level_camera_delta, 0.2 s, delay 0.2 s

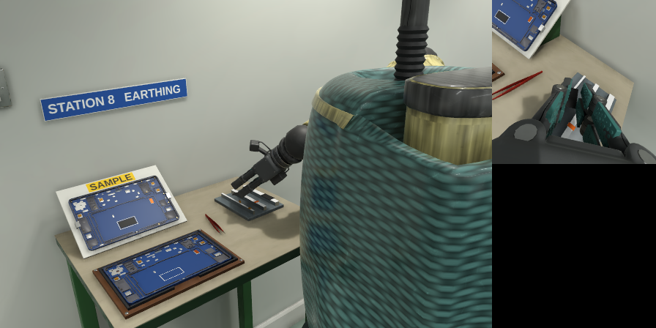R -27 465 1066, -67 65 37, 48 0 88, 19. Camera 1337, -1 35 94, 100 4 0

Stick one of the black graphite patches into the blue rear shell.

R459497413500469501495
